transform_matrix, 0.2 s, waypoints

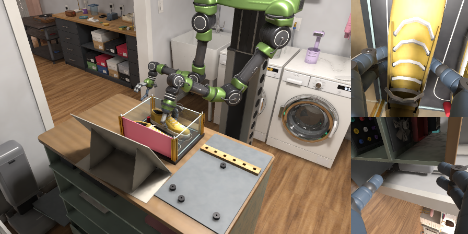R 319 -591 804, 89 0 -45, 45 -2 89, 80, tips 0 -49 146, 12 48 147, -12 48 147. L 578 -67 926, -7 -1 -100, 99 10 -7, 53, tips 0 35 145, 12 -36 147, -12 -35 146. Base. Camera 1461 721 1748, -64 -54 -55, -65 76 0
right matrix: 0.008 0.451 0.892 0.319 1.000 -0.019 0.001 -0.591 0.017 0.892 -0.451 0.804; gripper: 0.080; thumb: 0.000 -0.049 0.146; index: 0.012 0.048 0.147; middle: -0.012 0.048 0.147
left matrix: -0.096 0.993 -0.071 0.578 0.995 0.096 -0.010 -0.067 -0.004 -0.072 -0.997 0.926; gripper: 0.053; thumb: 0.000 0.035 0.145; index: 0.012 -0.036 0.147; middle: -0.012 -0.035 0.146
base: 0.000 0.000 0.000

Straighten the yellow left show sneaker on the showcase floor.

right matrix: 0.009 0.452 0.892 0.319 1.000 -0.019 0.000 -0.591 0.017 0.892 -0.452 0.804; index: 0.012 0.049 0.147
left matrix: -0.101 0.992 -0.071 0.578 0.995 0.101 -0.010 -0.067 -0.003 -0.072 -0.997 0.926; gripper: 0.039; thumb: 0.000 0.031 0.145; index: 0.012 -0.033 0.147; middle: -0.012 -0.032 0.146
